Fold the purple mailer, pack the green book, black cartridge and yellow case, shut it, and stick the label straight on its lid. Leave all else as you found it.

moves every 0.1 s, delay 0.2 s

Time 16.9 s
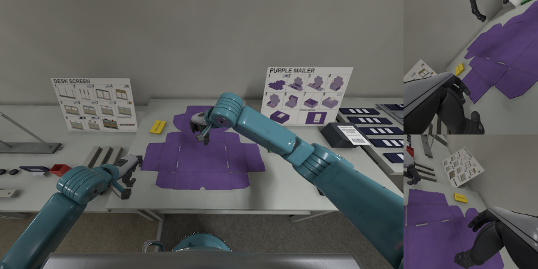C550 R502605336500600500438501579062t515509624i521586625m504586625e580579290 L443628306499600505488505401029t516483607i515421613m506457574e402602222 E500550

R515516501500481500500t500497500 L549499496500504499500t501498498i500500501m499500500
R515518500500481500500t500493500 L549496493t500504500i500495499m500500501
R515520500500481500500 L548494490501503500500m500500501
R515520500500481501500 L547492488501504499500t500503500
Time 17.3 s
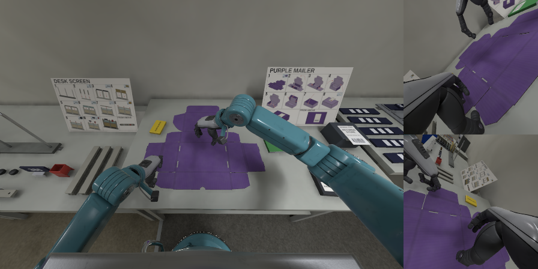C550 R508611336501600500419501559059t515510624i521584625m504584625e588578287 L463627305500600505484505401026t516481607i516424610m506456574e416609227 E500550

R515521500500480500500 L546490486501504499500
R515521500500480500500 L546489486500504499500e528505513
R515521501500481500500 L546491489500504499500e518502526
R514519501500483500500 L542495492500504500500e514500528
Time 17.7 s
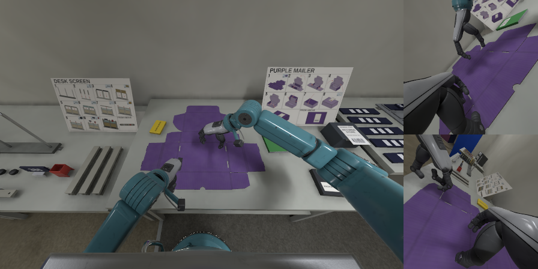C550 R514620336500600500406500534060t515510624i521584625m504584625e592578285 L483623300501600506479506403029t516483607i516423608m506456574e429613231 E500550

R508512500500489500500 L525498496e510500516
L509499498e504500504
L501500499500500499500
hold
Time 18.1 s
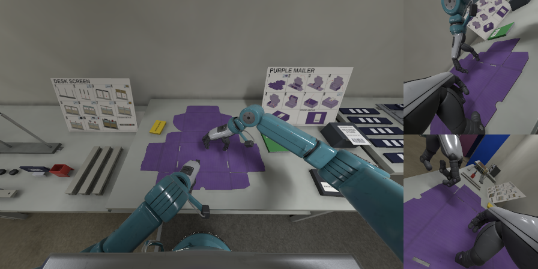C550 R518625336500600500402500518060t515509624i521584625m504584625e592579285 L494622297501600507475507403029t516484607i516422608m506456574e434613238 E500550

R500500501
R501508501 L500510501
R501521501 L501525501
R501526500 L501528501
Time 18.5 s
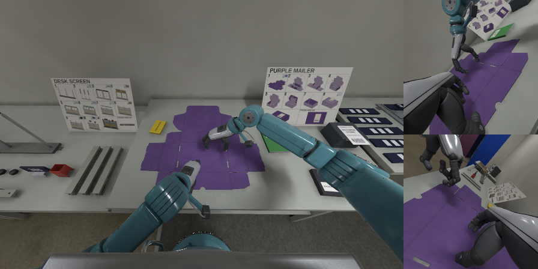C550 R518626336500600500402500518060t515509624i521584625m504584625e592579285 L494623297502600507475507403029t516484607i516422608m506456574e433613237 E500550

R501520500 L501520500
R501513500 L500513500
R500511500 L499510500
R500509500 L500507500
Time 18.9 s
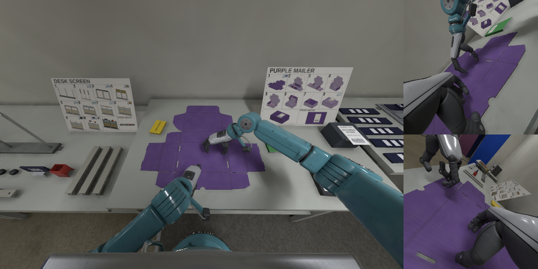C550 R518635336500600500402500518060t515509624i521584625m504584625e591582283 L495632298502600507475507403029t516484607i516422608m506456574e430613234 E500550

L500504500
hold
Ri500501500
hold
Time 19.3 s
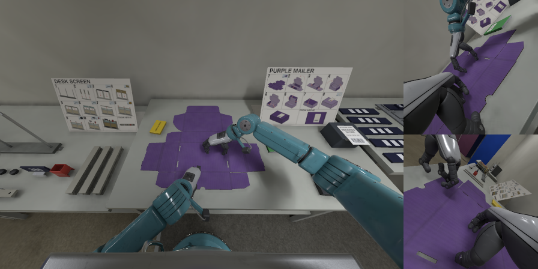C550 R518635337500600500402500518059t515509624i521583625m504583625e590583283 L494634298502600507475507403029t516484607i516422608m506456574e430613233 E500550

hold
Ri500502500
Rm499502500 L500499501
Rm499502501 L500499502
Rm499503501 L500500502
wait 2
Rt499501501
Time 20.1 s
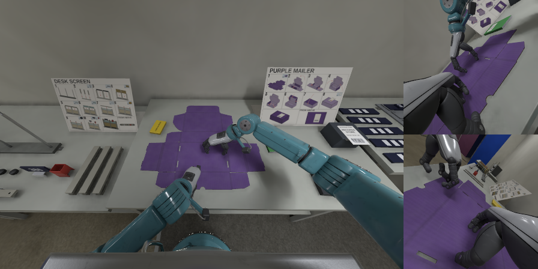C550 R518635337500600500402500518060t515509624i521584625m504584625e590583283 L494634298502600507475507403029t516484607i516422608m506456574e430613233 E500550

R501509499
R501512499i499502500
R501514499i499500500m500503501
R502516499i500499500
R502516499t500503500i500497500m500501500
Rt500507499i500495500m500499500
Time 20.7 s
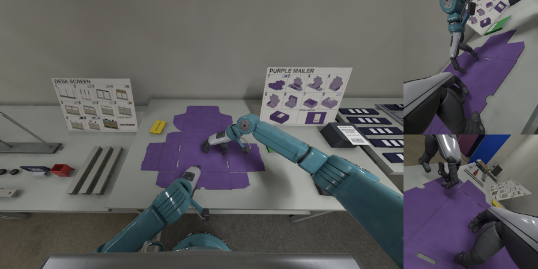C550 R518635337500600501402500518061t515508625i521585625m504583625e590583284 L494634298502600507475507403029t516484607i516422608m506456574e430613234 E500550

R503517499t500511499i500493500m500498500
hold
Rt500511500i500495500m500499500
Rt500508500i500496500m500500501
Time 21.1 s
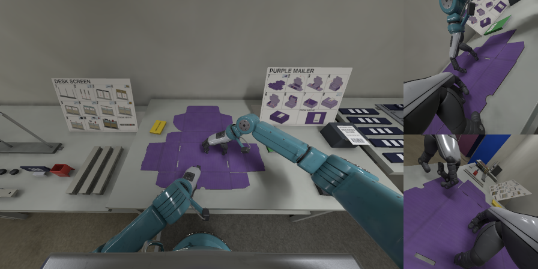C550 R517635337500600500402500518061t516507624i521584625m504582625e590583284 L494634298502600507475507403029t516484607i516422608m506456574e430613234 E500550

Rt499506500i500498500m500501500
Rt499505500 L500504502
Ri499499500 L500509502
Rt499504501m500502501 L500514502
L500515503
L500512505
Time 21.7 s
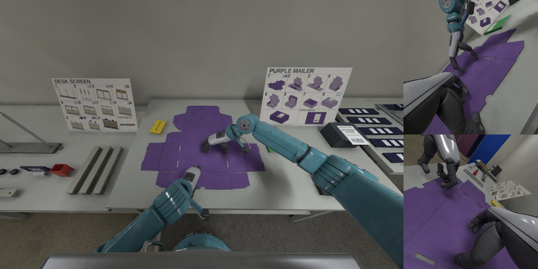C550 R517635337500600500402500518061t516507624i522584625m504582624e589583284 L494636298502600507475507403029t516484607i516422608m506456574e429613233 E500550

L500506507
Rt499503500 L500502508
Rt499504500 L500501508
Rt499505500 L500501506
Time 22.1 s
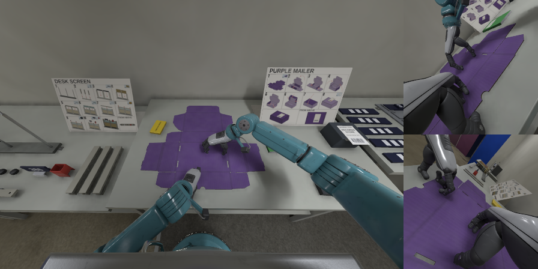C550 R517635338500600500402500518061t516507624i521584625m504582625e589583284 L494640300502600507476507403029t516484607i516422608m506456574e429613234 E500550

L500501504
Rt499504500 Lt499500500
hold
Lt499499500
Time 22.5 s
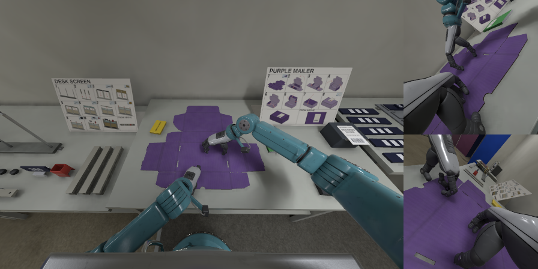C550 R517635338500600501402500518061t516507624i521584625m504582625e589583284 L494640302502600507475507403030t516484607i516422608m506456574e429613234 E500550

Rt499503501
Ri500500501 L500499503
L500497505
Rt499503500 L500495505501500500500
Rt499505500i500498500m500501500 L500494505t498498499
Rt499509500i499496500 L500493505501500500500t498497498
L500492505502500499500e498499506
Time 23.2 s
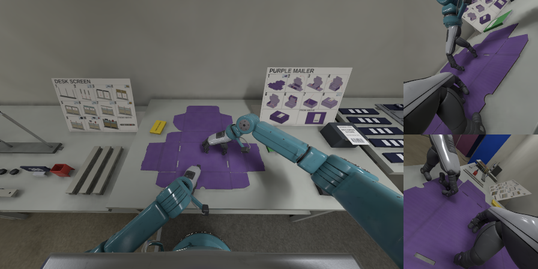C550 R517635338500600501402500518061t516507624i522584625m504582625e590583284 L494639302502600507475507403031t517485608i516422608m506456574e430613235 E500550

R503517498t499507500i500497500 L500488506503500499500t498496498
Rt499506500 L500485507503500499500t498496498
L501484507502500499500t500499499
Rt499505500i500498500 L501485508502500499500t501501500
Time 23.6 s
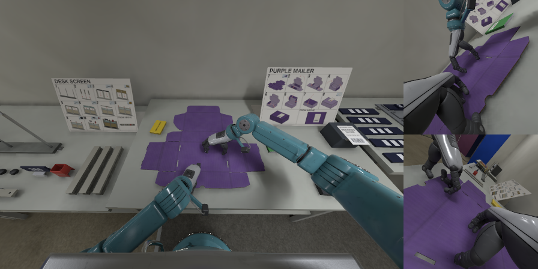C550 R517635338500600500402500518061t516507624i521584625m504583625e590583284 L494635303503599510476511404028t515483607i516422608m506456574e429612237 E500550

L500486509503500500500t501502501
Rt499504500i500499500 L500487511503500500500
L500488512503500499500
Rt499503501m500501501 L500489512
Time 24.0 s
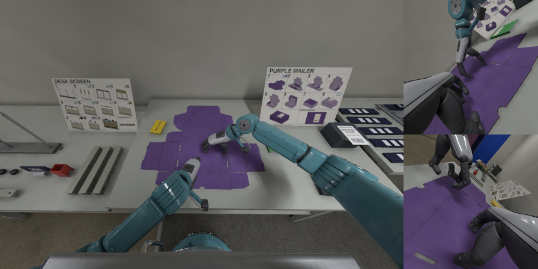C550 R517635338500600500402500518061t516507624i521584625m504582625e589583284 L494628306503599514476515404029t516483607i516422608m506456574e430612239 E500550

L500494508
Rm500502501 L500499504501500500500
Rt499503500
Rt499505500i500498501m500501501
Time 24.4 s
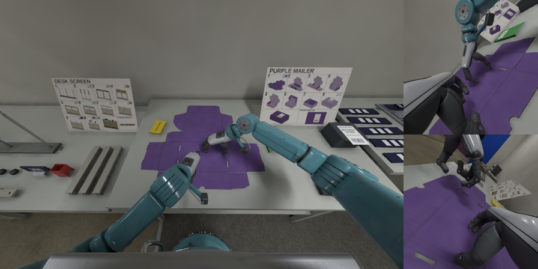C550 R517635338500600500402500518061t516507624i521584625m504582625e589583284 L495625310504599516476517404029t516483607i516422608m506456574e431612242 E500550

Rt499507500i500497501 L501501501
hold
Rt499506500i500498500
R503518498t499505500 L500502501
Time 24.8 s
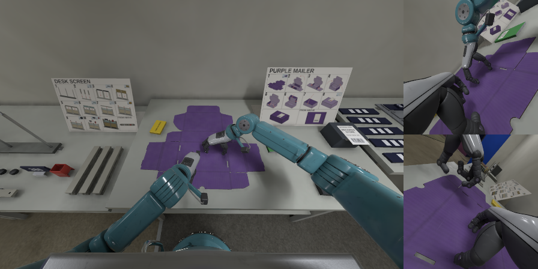C550 R517635338499600501402499518061t516507624i521584625m504582625e590583284 L495625310504598517476518405029t516483607i516422608m506456574e431612241 E500550

hold
Rt499504500i500499500
L501501502
Rm500502500
Rt499504500
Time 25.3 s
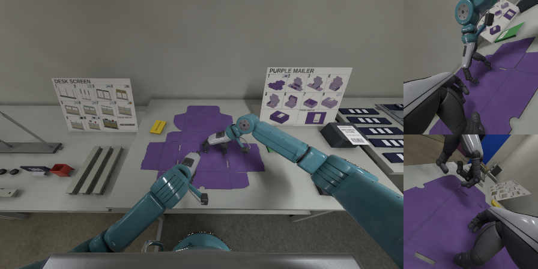C550 R517635338499600501402499518061t516506624i521584625m505582625e589583284 L495625310504598517476518405029t516483607i516422608m506456574e431612241 E500550

L500503492498500500500
Rt499503501i500500501 L500506478496500501500
L500515473494500502500
L500526479492500502500
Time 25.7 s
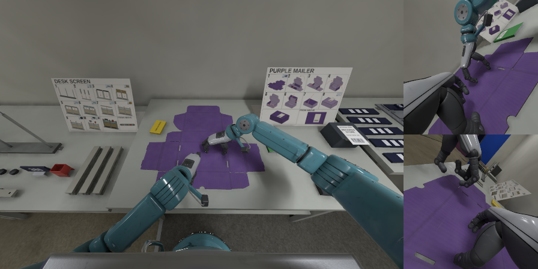C550 R517635338499600500402499518062t516506624i521584625m505582625e589583284 L495626305504599515476515404029t516483607i516422608m506456574e431612239 E500550

L500526488493500502500
Rt499508500i500497500m500499500 L500514496
Rt499511500i500496500m500498500 L500504500
Rt499512500i500495500
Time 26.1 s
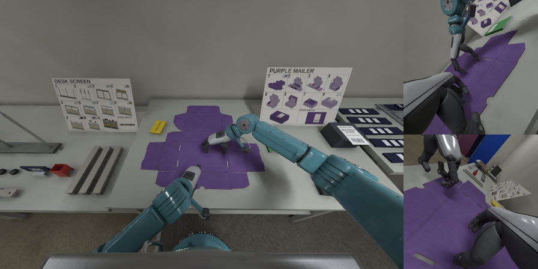C550 R517635338499600500402499518062t516506624i521583626m505584625e589583284 L495634298501600507475507403029t516483607i516422608m506456574e430613234 E500550

hold
Rt499510500i500496500
Rt499509500
Rt499508500i500497500
Rt499507500m500501500 L500500503
Rt499506500i500498500
hold
Rt499505500i500499500
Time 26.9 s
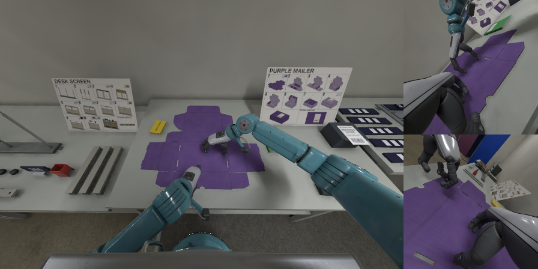C550 R517635338500600500402500518061t516507624i521584625m505582625e589583284 L494634299501600507475507403029t516483607i516422608m506456574e430613234 E500550

Rt499504500
L500502501
Rm500502501 L499508502499501500500e494499502
Rt499503501i500500501 L498513503
L498516504500501500500
L500515504
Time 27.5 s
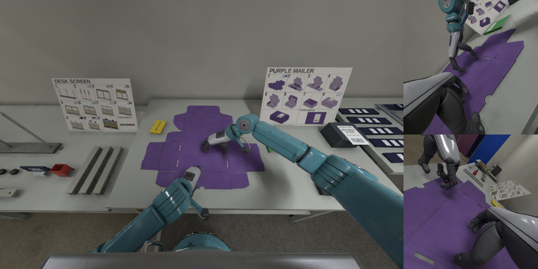C550 R517635338500600500402499518062t516506624i521584625m505582625e589583284 L494636299501600506474507404029t516483607i516422608m506456574e429612234 E500550

Rt499503500 L500510506
Rt499506500i500498500m499500500 L500503507
Rt499508500i500497500 L500502508
L500502508
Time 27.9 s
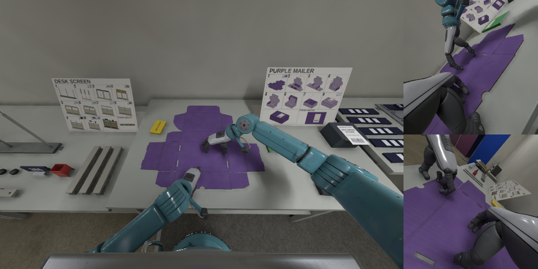C550 R517635338499600501402499518062t516506624i521584625m505583625e589583284 L494640301502600507474507404029t516483607i516422608m506456574e428612235 E500550

Rt499507500
Rt499506500i500498500
Rt499505500m500501500
Ri500499500 L500502503t500499499
Rt499504500
L500500504
Ri500500501 L501498505
Rt499503501 L501496505501500499500
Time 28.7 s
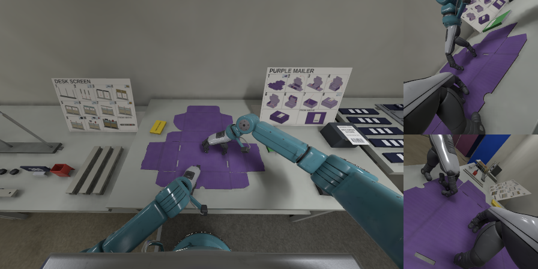C550 R517635338499600501402499518062t516506624i521584625m504583624e589583284 L494640302501600506474507404030t516484607i516422608m506456574e428612236 E500550

L501494505t499498499
L500493505
Rt499504500 L500493506502500500500
Rt499507500i500498500m500499500 L500491506t499497498
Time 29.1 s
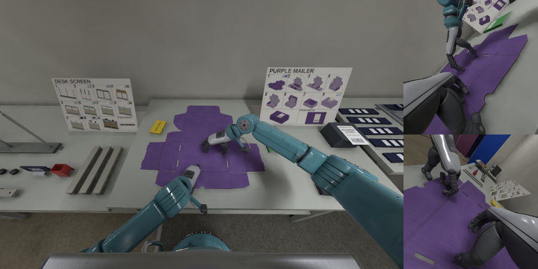C550 R517635338499600501402499518062t516506624i521583625m504583625e589583284 L494638302502600507474507404031t516485608i516422608m506456574e428612236 E500550

Rt499509500i500496500 L501486507503500499500
L501483509503499499500t499496498
Rt499507500i500497500 L500484508503500499500t500499499
Rt499506500i500498500 L500486509503500499500t500501501
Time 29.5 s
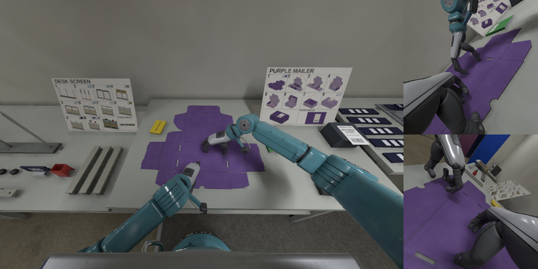C550 R517635338499600500402499519062t516507624i521584625m504583625e589583284 L494633304503599511474511404028t516482606i516422608m506456574e429612237 E500550

Rt499505500m500501500 L500486510
Ri500499500 L500487512502500500500
Rt499504500 L501488512503500500500t500501500
L501492510
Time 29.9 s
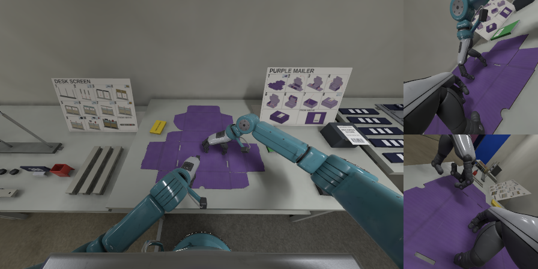C550 R517635338499600500402499519062t516507624i521584625m504583625e589583284 L494627308504599515474515405029t516483607i516422608m506456574e430612240 E500550

Rm500501501 L500497506501500499500
Rt499503501
Ri500500501
hold
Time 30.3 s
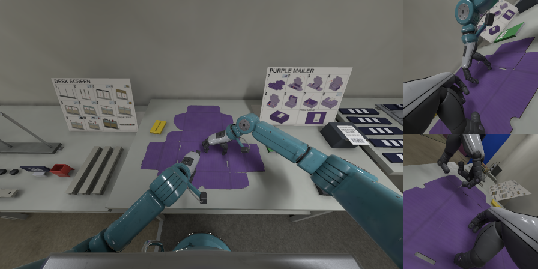C550 R517635338499600501402499518062t516506624i521584625m504583625e589583284 L494625310505598517475518405029t516484607i516422608m506456574e430612242 E500550

L501501498
Rt499504500i500499500 L500504485497500501500e497501493
Rt499506500i500498500 L500510474495500502500e496501486
Rm500501500 L500521475493500502500e496501484
L500528483492500502500
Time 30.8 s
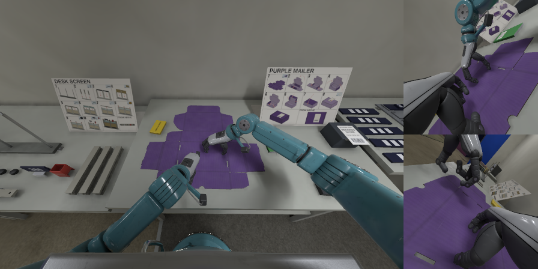C550 R517635338499600501402499518062t516507624i521584625m504583625e589583284 L494626306504599515474515405029t516484607i516422608m506456574e429612239 E500550

Rt499505500 L500521492
Rt499504500i500499500 L500509498
hold
hold
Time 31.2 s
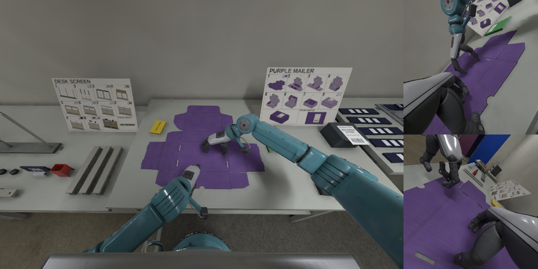C550 R517635338499600501402499518062t516507624i521584625m504583625e589583284 L494634299502600507474507404029t516484607i516422608m506456574e429612235 E500550

Rt499503501 L500506503
L499512503
L499516503
L500515504
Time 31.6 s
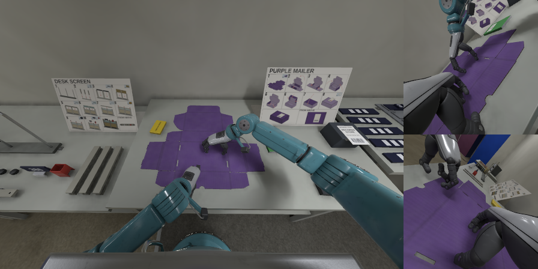C550 R517635338500600501402500519062t516507624i521584625m504583625e589583284 L494636299502600507474507404029t516484607i516422608m506456574e428612234 E500550

Rt499505500 L501510506
Rt499506500i500498500 L501505507
L501501508
L500501507
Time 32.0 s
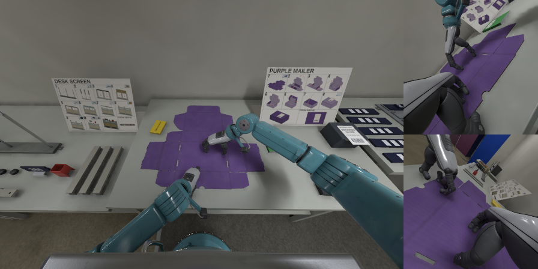C550 R517635338500600501402500518062t516507624i521584625m504583625e589583284 L494640301502600507474507404029t516484607i516422608m506456574e428612234 E500550

Rt499505500 L500501505
Ri500499501
Rt499504501
Lt500499500
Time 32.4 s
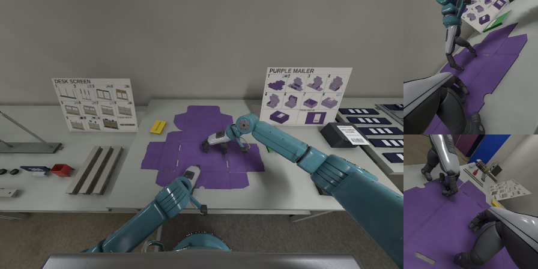C550 R517635338500600501402500518062t516507624i521584625m504583624e589583284 L494640302502600507474507404030t516484607i516422608m506456574e428612236 E500550

Rt499503500
Rt499505500 L500501504
Rt499509500i500496500m500499500 L500499505
L500496506
Rt499508500i500497500 L500495507501500500500
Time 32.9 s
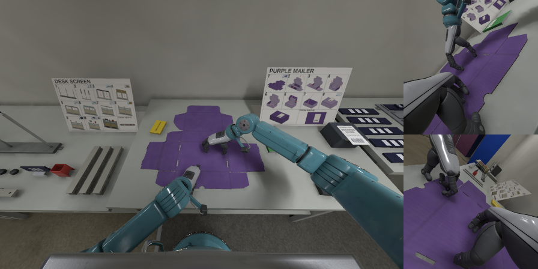C550 R517635338499600501402499518062t516507624i521584625m504583625e589583284 L494640302502600507474507404030t516484607i516422608m506456574e428612236 E500550

Rt499507500 L500494506
Rt499506500i500498500 L500493506502500499500t499496498
Rt499505500m500500501 L501490506502500499500
Ri501499500 L500486507503500499500t498495497
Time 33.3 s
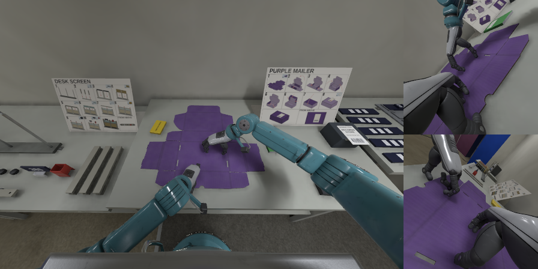C550 R517635338500600501402499519062t516507624i520584625m504583625e589583284 L494638303502600507474507404032t517486608i516422608m506456574e428612236 E500550

Rt499504500 L501484509503500499500
L500483510503500499500
Rm500501500 L500485509503500500500t500501500
Rt499503501 L500486510503500500500t501502501
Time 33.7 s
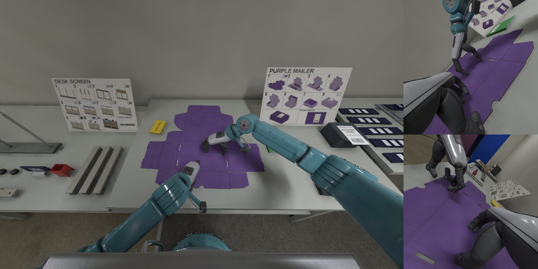C550 R517635338499600501402499519062t516507624i521584625m504583625e589583284 L494633305503599511474512404027t515481606i516422608m506456574e429612238 E500550

Ri500500501 L501488511502500499500
L501488512502500499500e500499511
L500491510502500499500t500501500
Rt499506500i501498500 L500496506
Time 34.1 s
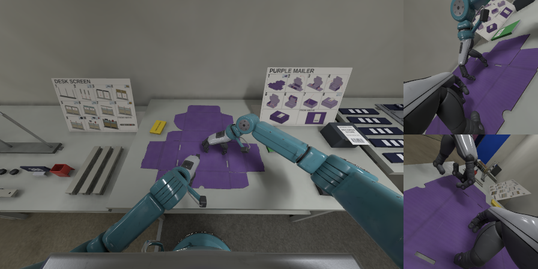C550 R517635338500600501402500519062t516507624i521584625m504583625e589583284 L494627309504599515474516405029t516483607i516422608m506456574e430612242 E500550

Rt499509500i501496500m500498500
Rt500510500i501495500
hold
Rt499508500i500496500m500499500 L500502499
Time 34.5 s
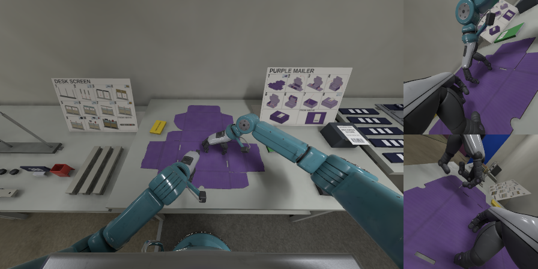C550 R517635338500600501402500519061t516507624i521584625m504583625e589583284 L494625311505598517474517405029t516483607i516422608m506456574e430612243 E500550

Rt499506500i500497500 L500504486498500501500
Rt499505500i500498500m500501500 L500509474495500502500
L500520473493500502500
Rt499504500i501499500 L500528481492500502500
L500522490
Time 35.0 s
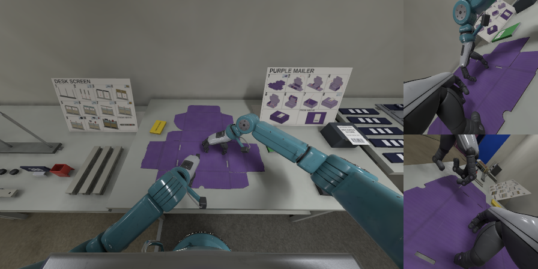C550 R517635338500600501402500519061t516507624i520584625m504583625e589583284 L494627303503599513474513404029t516483607i516422608m506456574e429612237 E500550

Rt499503501m500501501
L500502501
hold
hold
